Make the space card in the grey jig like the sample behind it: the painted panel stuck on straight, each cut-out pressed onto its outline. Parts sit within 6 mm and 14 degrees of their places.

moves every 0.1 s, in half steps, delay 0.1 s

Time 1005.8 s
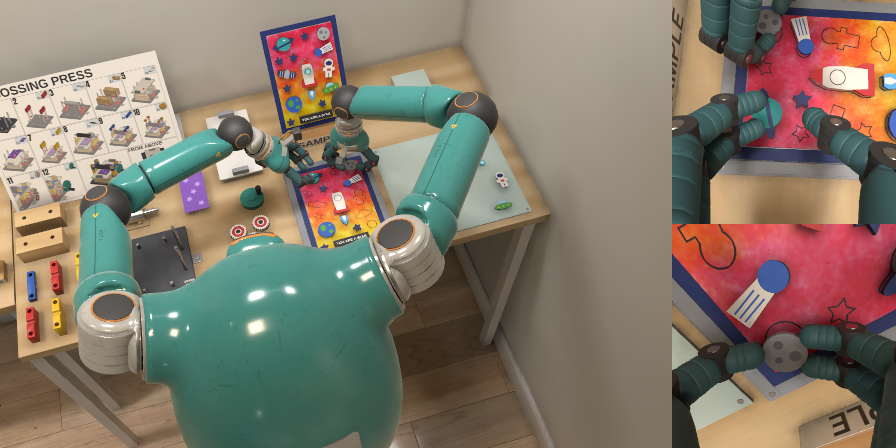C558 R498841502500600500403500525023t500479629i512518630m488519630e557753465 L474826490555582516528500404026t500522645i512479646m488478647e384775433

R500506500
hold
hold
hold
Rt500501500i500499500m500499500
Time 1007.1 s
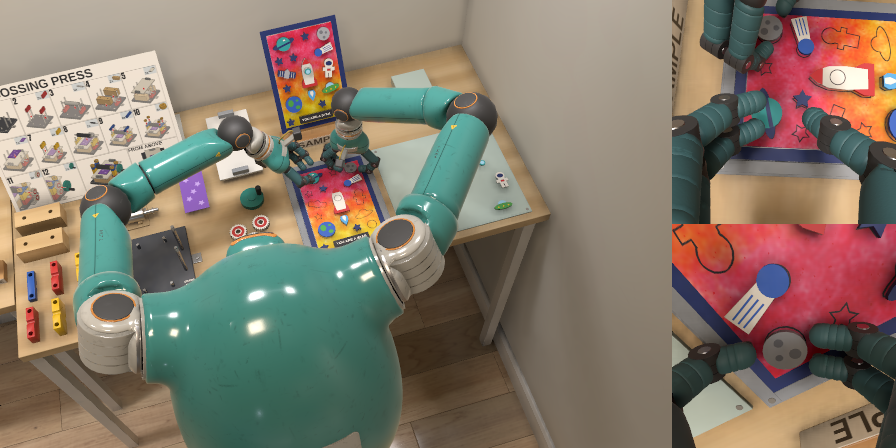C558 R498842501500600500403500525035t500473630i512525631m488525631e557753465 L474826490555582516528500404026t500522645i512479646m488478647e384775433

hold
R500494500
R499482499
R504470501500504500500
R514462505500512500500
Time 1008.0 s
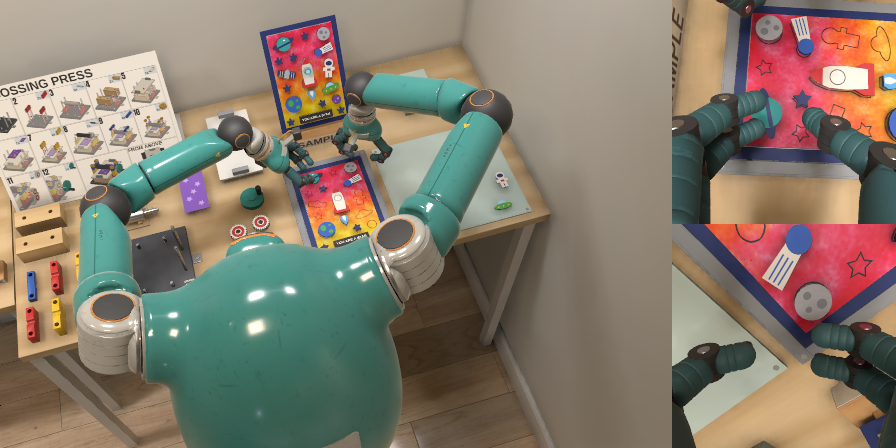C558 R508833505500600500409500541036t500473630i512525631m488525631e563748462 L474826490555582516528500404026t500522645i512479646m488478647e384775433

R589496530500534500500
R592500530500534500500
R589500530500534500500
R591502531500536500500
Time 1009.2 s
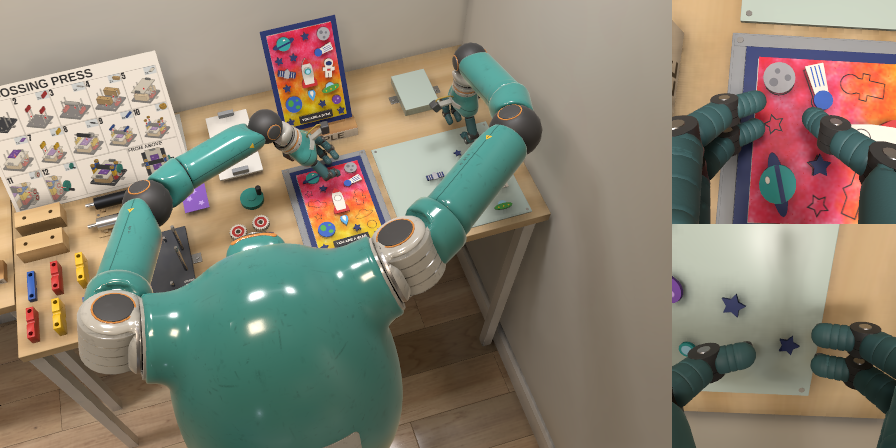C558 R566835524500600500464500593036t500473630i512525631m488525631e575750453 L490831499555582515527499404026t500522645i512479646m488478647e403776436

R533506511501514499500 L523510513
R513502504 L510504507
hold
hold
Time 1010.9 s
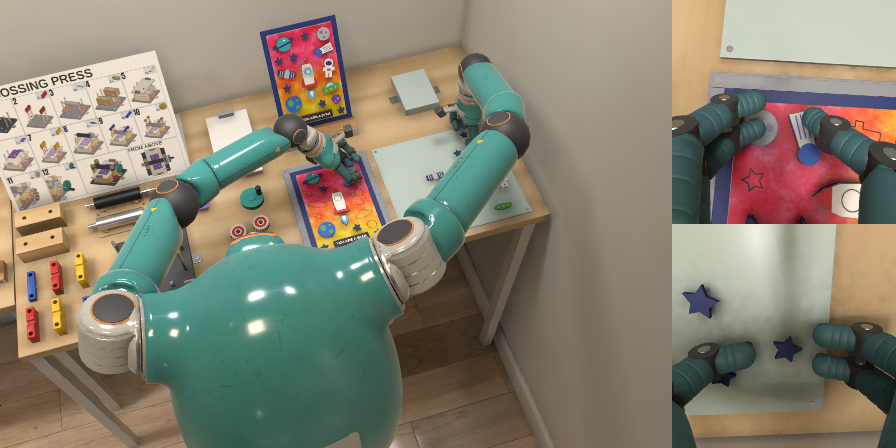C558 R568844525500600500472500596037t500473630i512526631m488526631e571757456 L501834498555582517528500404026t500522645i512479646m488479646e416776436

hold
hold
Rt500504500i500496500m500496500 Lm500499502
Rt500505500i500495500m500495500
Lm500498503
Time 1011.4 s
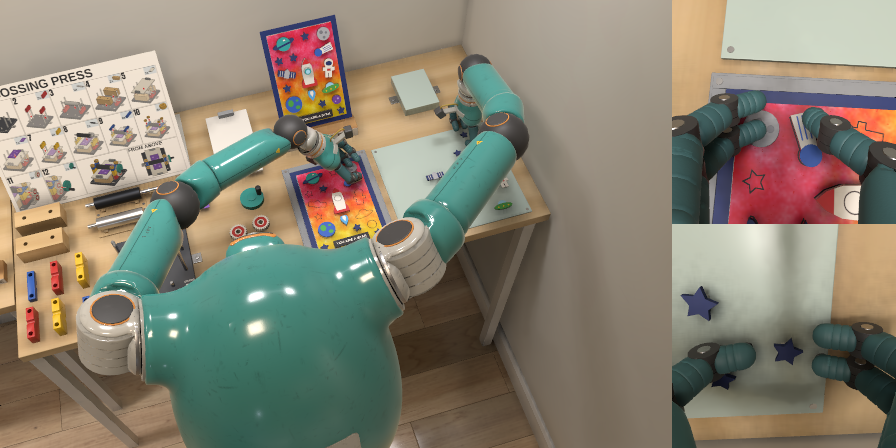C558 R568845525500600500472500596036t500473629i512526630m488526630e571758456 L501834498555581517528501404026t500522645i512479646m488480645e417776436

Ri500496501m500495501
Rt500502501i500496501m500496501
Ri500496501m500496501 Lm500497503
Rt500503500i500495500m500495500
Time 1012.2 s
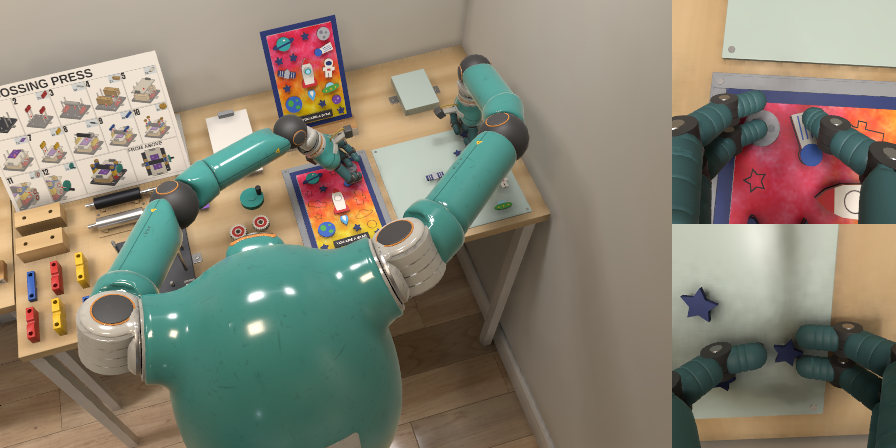C558 R567845525500600500472500596017t500481629i512515630m488515630e571758456 L501834498555582518528502404025t500522645i512479646m488480646e416776436

Rt500503501i500496501m500496501
Rt500504500i500495500m500500501
Rt500504500i500495500m500501500 Lm500494503
Rt500504500i500495500
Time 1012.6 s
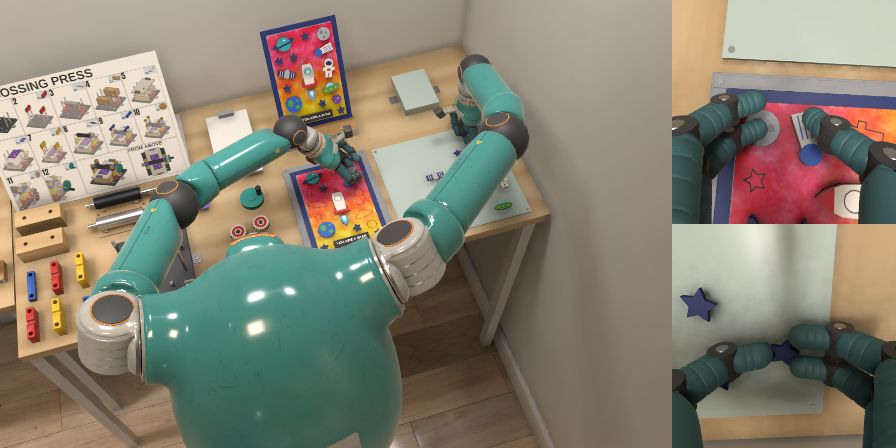C558 R567845525500600501472500596009t500484629i512510630m488511631e571758456 L501834498555582518528502404025t500522645i512479646m488480646e416776436

Rt500500499i500500499m500498500
Rt500502499i500499499m500495499 Lm500493503
Rt500502498i500498498
Rt500503499i500497499m500497499 L500514497
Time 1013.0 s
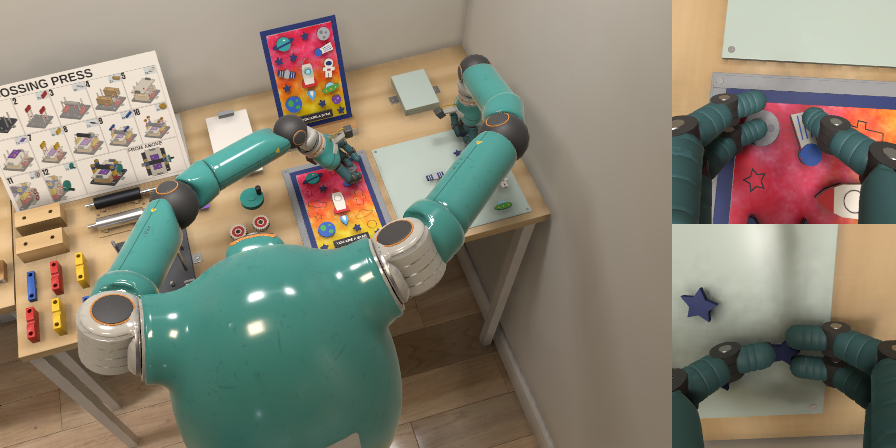C558 R567845525500600501472500596007t500486629i512509630m488510630e571758456 L501834498555582518528502404025t500522645i512479646m488480646e416776436

R501500501 L500506497
R501494501t500503499 L500494500m500493503
R501486501e503484500 L500484500
R500480500 L500476500
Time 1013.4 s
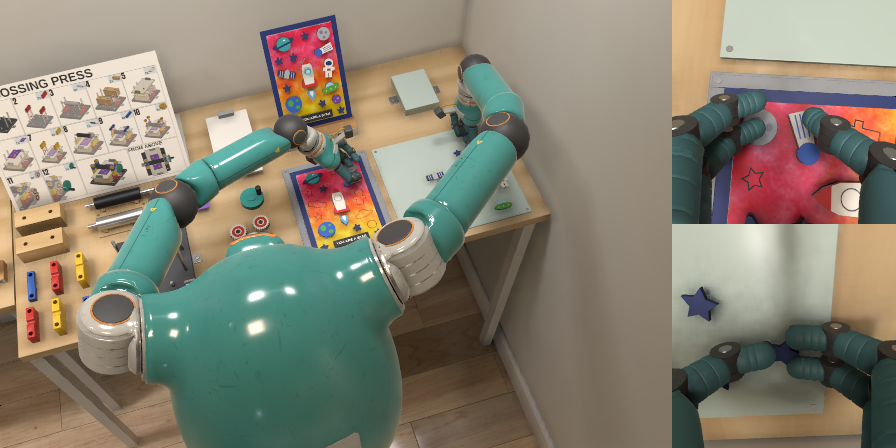C558 R568845525500600500472500596006t500486629i512509630m488509630e571758456 L501834498555582517528501404027t500522645i512479646m488477648e416776436

R500486497 L499484499m500503498
R501496499 L500494500m500505497
hold
hold
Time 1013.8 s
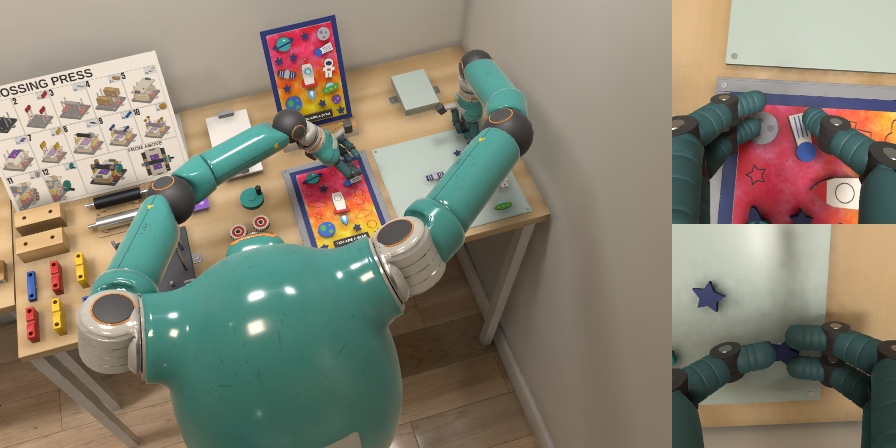C558 R568841525500600501472500596006t500486629i512509630m488509630e572755455 L501830498555582517528500404027t500522645i512479646m488476648e415774437

hold
hold
hold
R500504497
hold
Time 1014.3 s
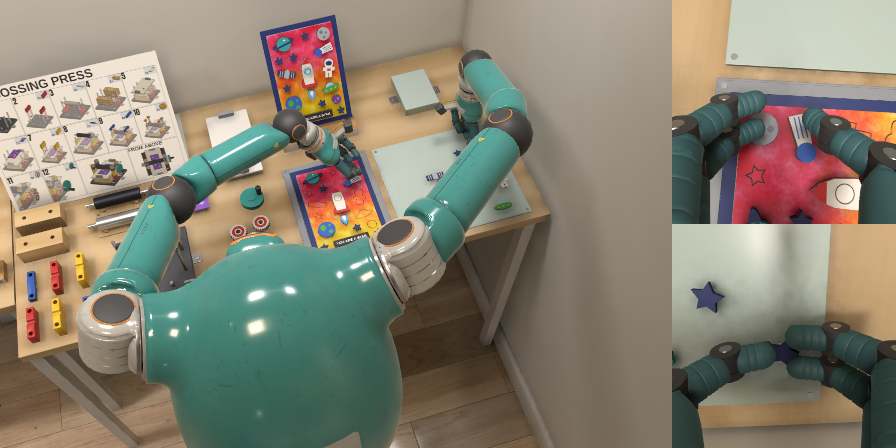C558 R568842525500600500472500596006t500486629i512509630m488509630e572755456 L501830498555582516528500404026t500522645i512479646m488479646e415774437

hold
hold
R491480498 L476498494
R481460494i500497499m500498500 L448494485
R454452485 L420490478
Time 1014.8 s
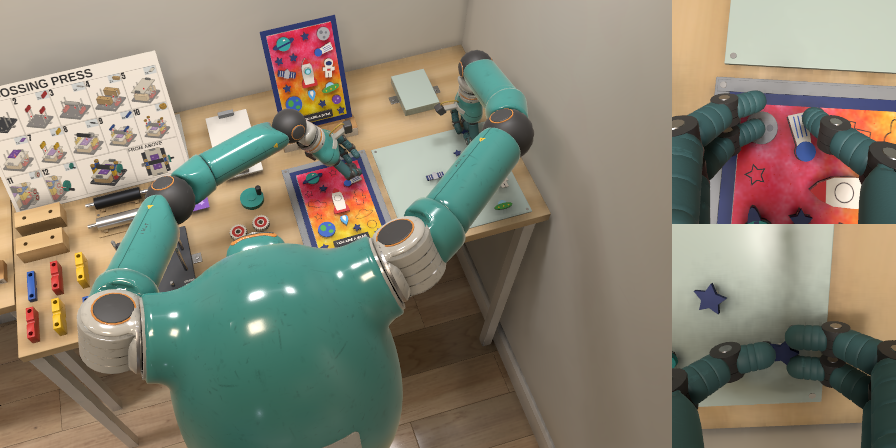C558 R567840525500600500472500596006t500486629i512509630m488509630e573754455 L500830498555582516528500404026t500522645i512479646m488479646e413774437

R427462477 L407488472
R412478472499500501500 L398486472
R406494469e494482503 L398486472499502499500
R405502468e489486509 L398486472
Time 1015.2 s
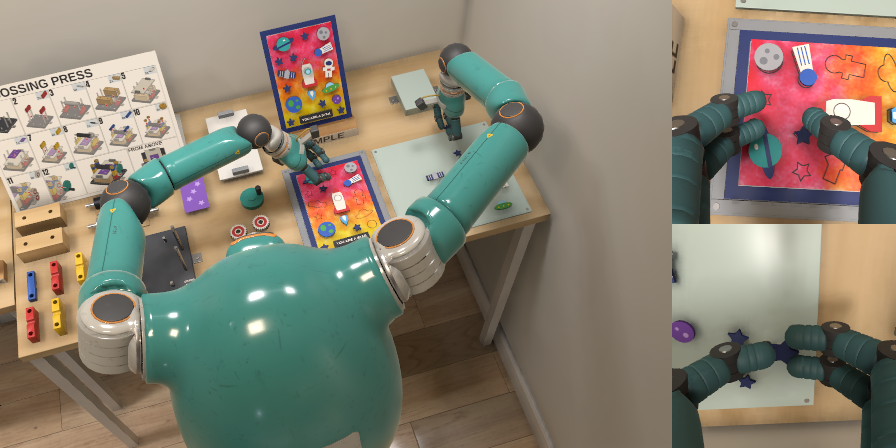C558 R553832521500600501472500596006t500486629i512509630m488509631e575747453 L480827492555582517529501404026t500522645i512479646m488479646e390774435

R402502468e484492512 L401486472
R405504468e481498515 L421492477
R404500469e475498518 L446490486
R405504468 L476500491
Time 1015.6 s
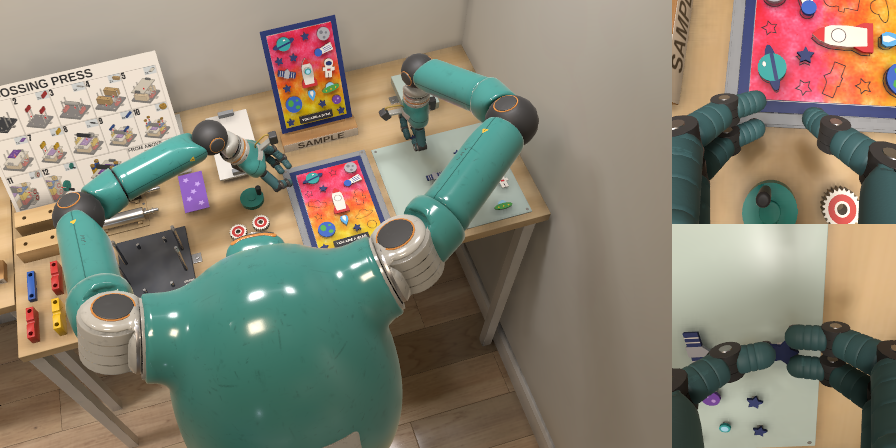C558 R533832514500600501472500596006t500486629i512509630m488509631e572745455 L460824487555582517528501404026t500522645i512479646m488479646e371773428

R404502469 L493498499
R404506469
R404510469
R405512468e450508528
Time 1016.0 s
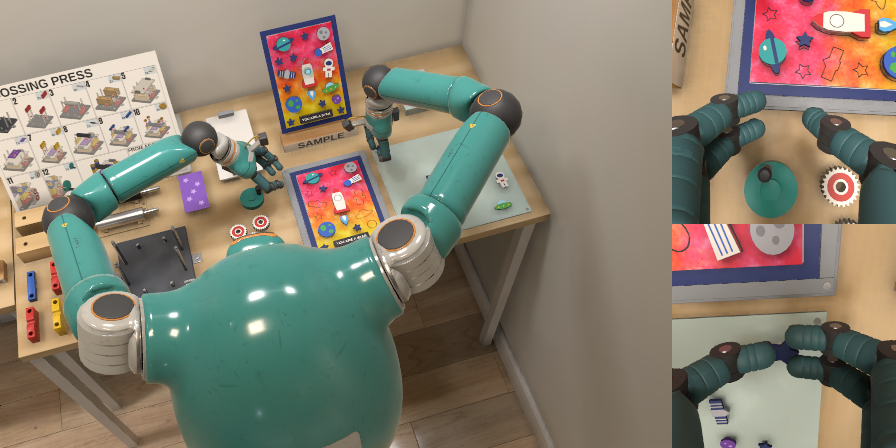C558 R512833507500600500472500596006t500486629i512509630m488509631e565746460 L457824486555582516528500404026t500522645i512479646m488479646e368773427

R409512469e447508525
R427510477e456508519 Le503506500
R451508485
R476508491
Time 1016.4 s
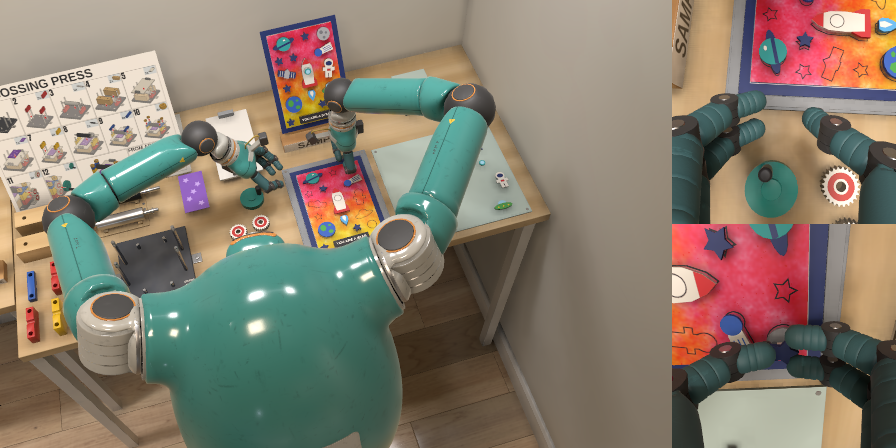C558 R494835501500600501472500596006t500486629i512509630m488509631e555748466 L457823486555582516528500404026t500522645i512479646m488479646e369773427

R491500498
hold
hold
R497508500
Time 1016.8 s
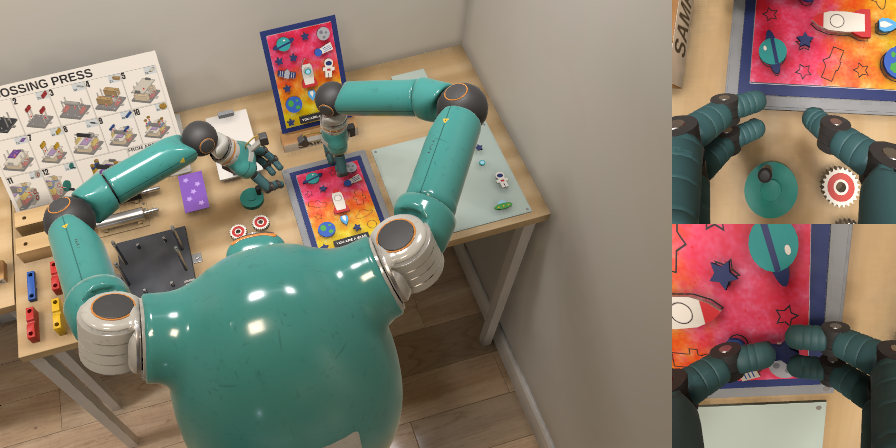C558 R490835500500600500472500596006t500486629i512509630m488509631e552749467 L457824486555582516528500404026t500522645i512479646m488479646e369774427

R493516499
R490520499
R490518499
R490518499
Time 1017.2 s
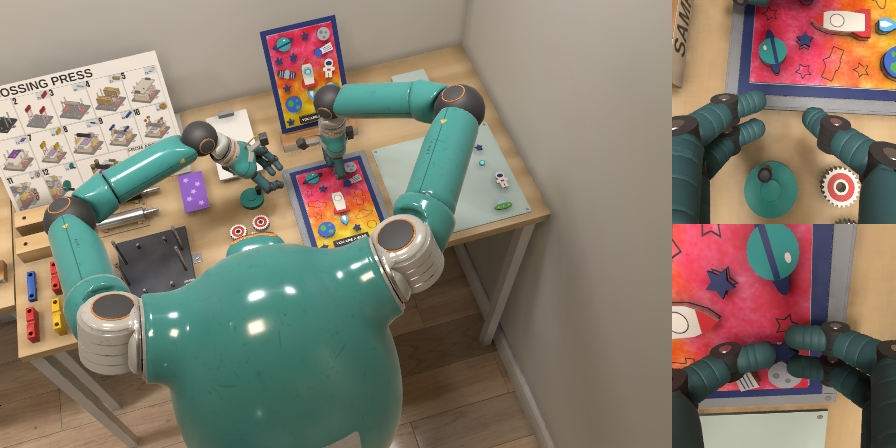C558 R489838499500600500472500596006t500486629i512509630m488509631e551751467 L457824486555582516528500404026t500522645i512479646m488479646e369774427

R492518500
R494516500
R497512500
hold
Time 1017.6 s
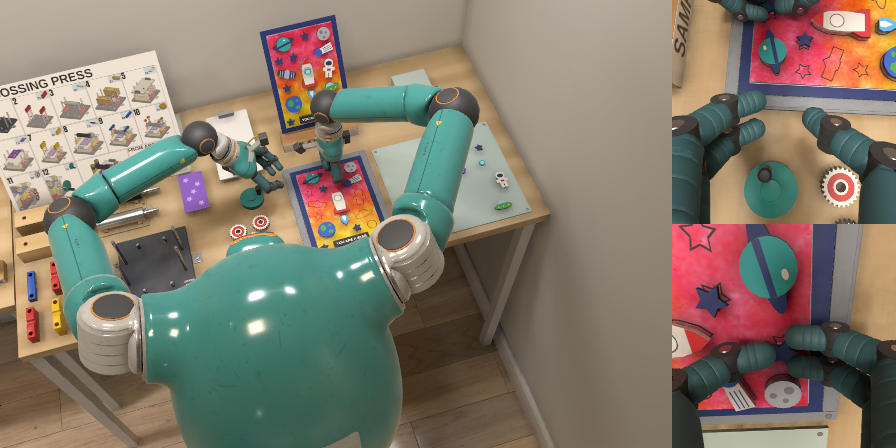C558 R487842499500600500472500596006t500486629i512509630m488509631e549753468 L457824486555582516528500404026t500522645i512479646m488479646e369774427

hold
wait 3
R500498500
hold
hold
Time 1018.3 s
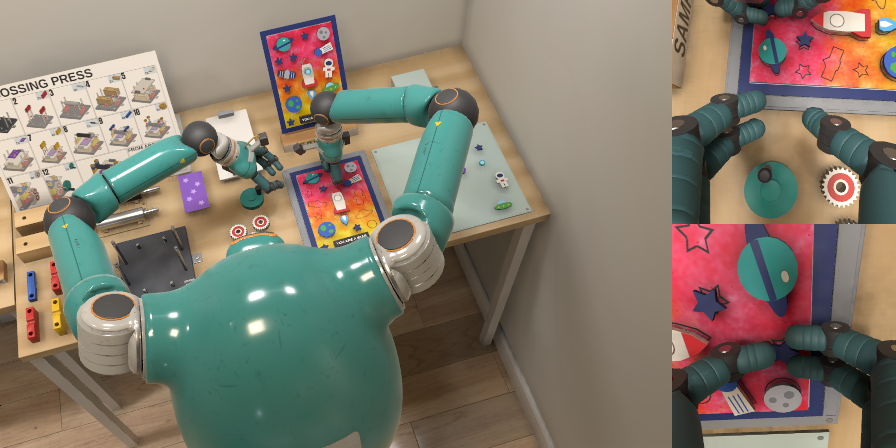C558 R487842499500600500472500596006t500486629i512509630m488509631e549753468 L457824486555582516528500404026t500522645i512479646m488479646e369774427

hold
Rt500501500i500499500m500499499
Rt500500499i500499500m500499500
Rt500498500i500502500m500502500
Rt500497500i500503500m500503500
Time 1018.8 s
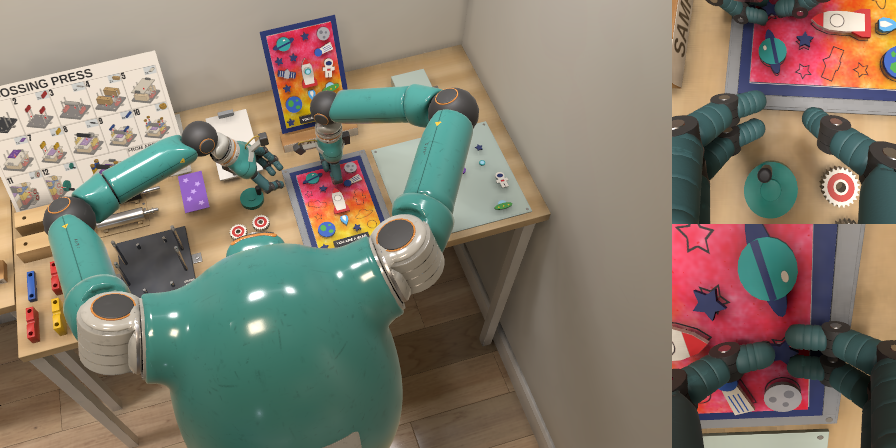C558 R487842499500600500472500596007t500485629i512509631m488509631e549753468 L457824486555582516528500404026t500522645i512479646m488479646e369774427

Rt500496500i500504500m500505500
Rt500496500i500507500m500507500
Rt500499500
hold
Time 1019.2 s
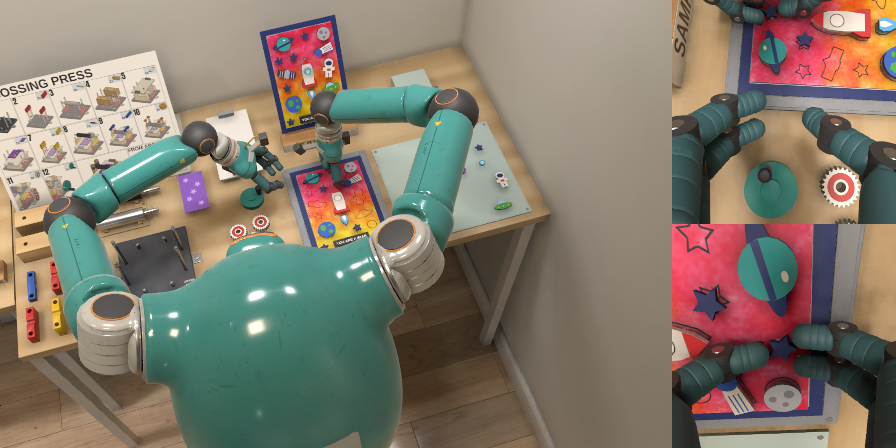C558 R487842499500600500472500596017t500481629i512514631m488515631e549753468 L457824486555582516528500404026t500522645i512479646m488479646e369774427

hold
hold
R501494501
R500482500
R506468500
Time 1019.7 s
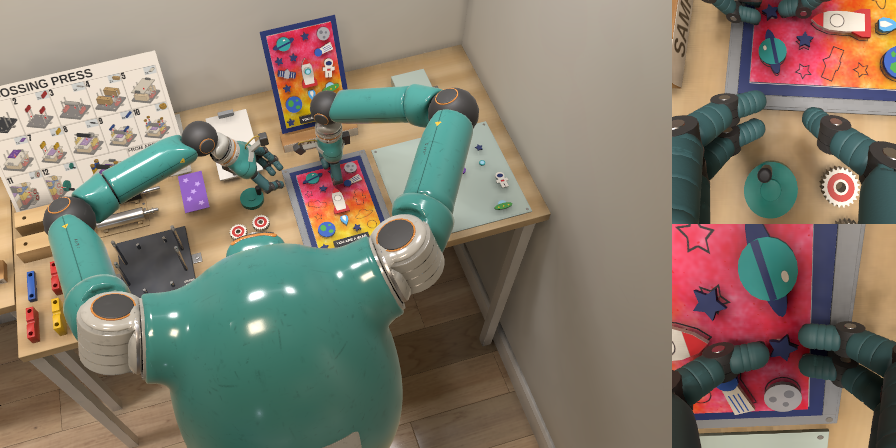C558 R487842499500600500472500596019t500482629i512517631m488517631e549753468 L457824486555582516528500404026t500522645i512479646m488479646e369774427

R517458499
R544460496
R575470495e562468473
R597484494e573472464
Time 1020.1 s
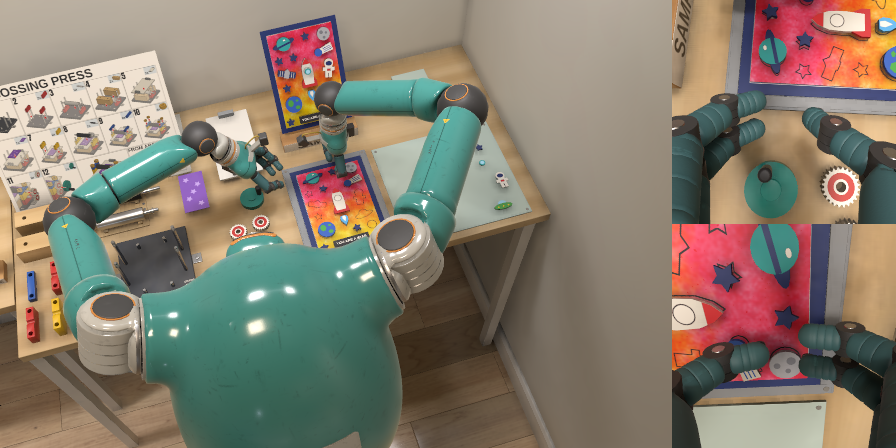C558 R492834499500600500472500596019t500482629i512517631m488517631e554749466 L457824486555582516528500404026t500522645i512479646m488479646e369774427

R606494493e574480457
R609500493e570484453 L512502505
R607500495e566484452 L530510514
R606502493e559484450 L552518526
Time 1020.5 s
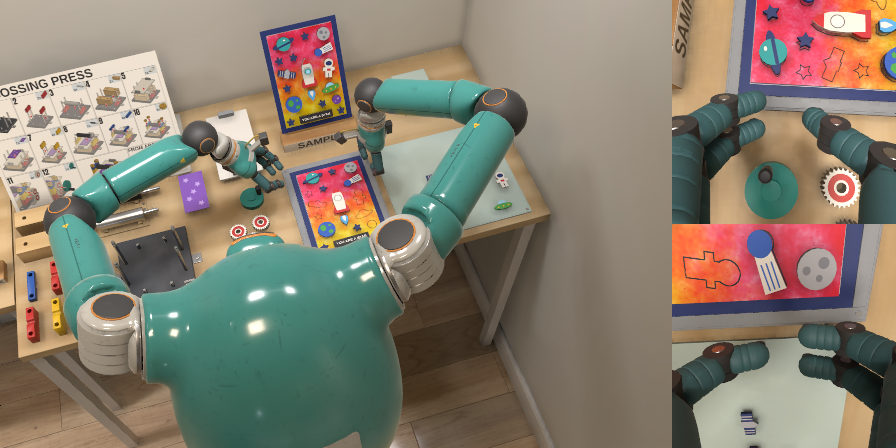C558 R514832498500600500472500596019t500482629i512517631m488517631e570743457 L458824486555582516528500404026t500522645i512479646m488479646e369774427

R606506493 L571524535
R605506495 L584524541501500501500
R607518492 L587532541
R593516496 L575524536
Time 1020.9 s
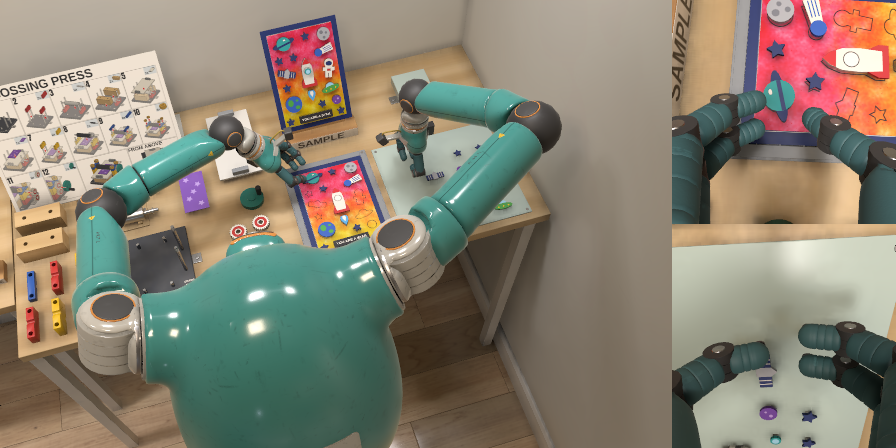C558 R536833497500600500472500596019t500482629i512517631m488517631e582741446 L472829493555582515527500404026t500522645i512479646m488479646e385776433

R568512497 L554518527
R541508497 L533512517
hold
R503500500
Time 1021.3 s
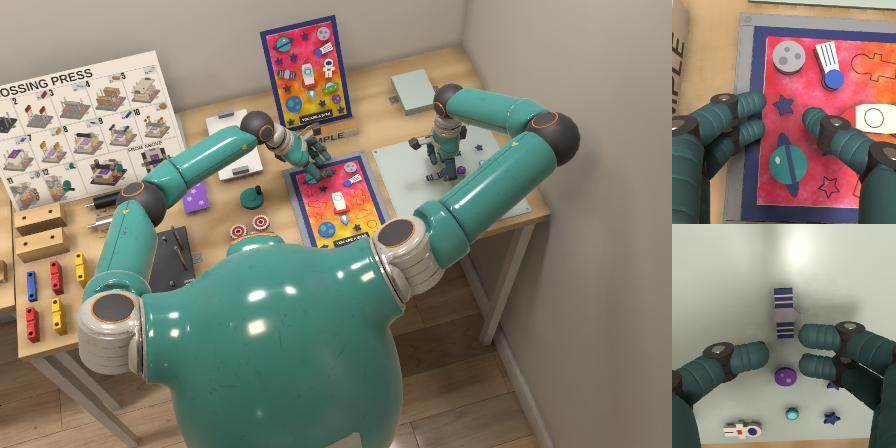C558 R552836496500600500472500596019t500482629i512517631m488517631e587740440 L484833499555582515527500404026t500522645i512479646m488479646e401777436

hold
L500500500
R496506499t500497501i500503500m500503500
R490514499
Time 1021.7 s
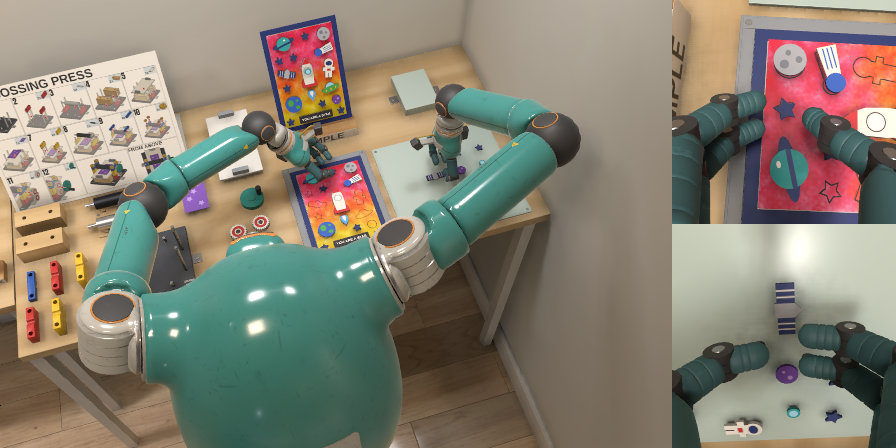C558 R552836496500600500472500596019t500482629i512517631m488517631e587740440 L485833499555582516528500404026t500522645i512479646m488479646e401777436

R489522498t500497500 L508498494
R489524498 L523494483
R487524496 L529496477
R487522496 L520508483
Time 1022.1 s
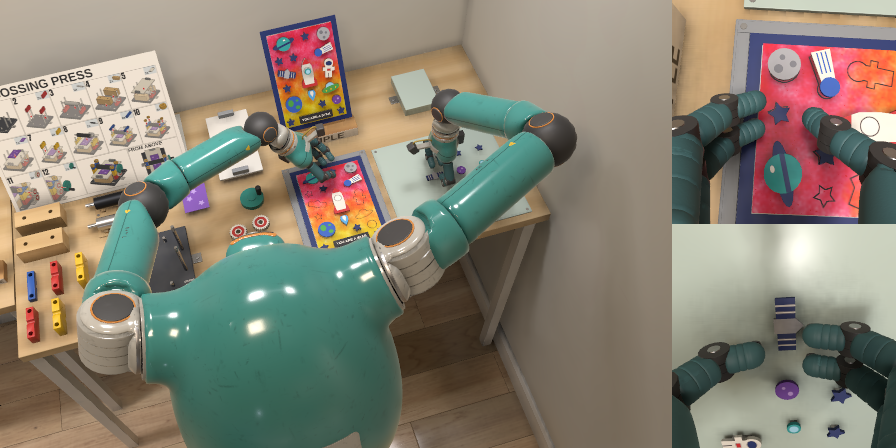C558 R550840495500600500472500596025t500479630i512520631m488520631e586742442 L487832498555582516528500404026t500522645i512479646m488479646e402776436

R491520498 L510516492
R494518500 L503516497
R499514501 L500512500
R501510501 L501514499
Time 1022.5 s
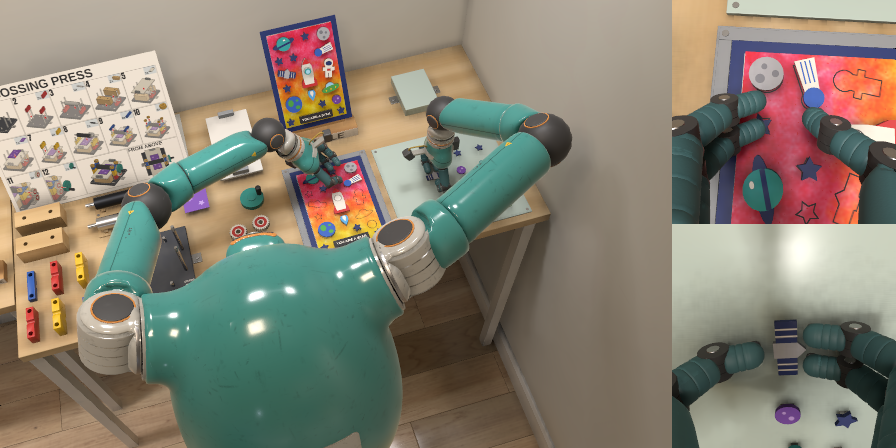C558 R548844495500600500472500596025t500478629i512520631m488520631e585744443 L490834496555582516528500404026t500522645i512479646m488479646e403777436

Rm500501500 L500514497
Ri500501500 Lm500499502
Rt500500501
Ri500501501
